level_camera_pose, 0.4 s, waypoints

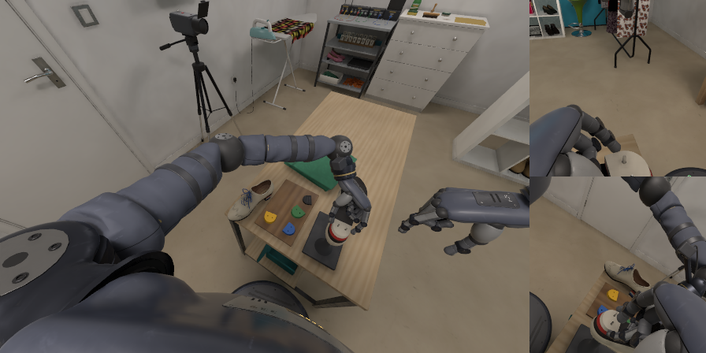R 317 347 113, -10 98 -15, -86 -1 50, 44, tips 15 6 125, 15 87 126, 6 44 74, -10 40 66, -22 39 60. L 229 493 200, -31 80 -51, -85 0 52, 32, tips 15 -14 125, 15 -77 125, 6 -45 63, -11 -43 56, -22 -41 51. Camera 729, 0 79 61, 100 0 0
R579587278490598485414499550044t500500500i500500500m500500500r500500500l500500500 L557623300469580449415500552032t500500500i500500500m500500500r500500500l500500500

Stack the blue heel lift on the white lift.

R579587278491598485414500551044 L555613300470581449414500552041t500507500i501492500m500502507r500501504l501502505
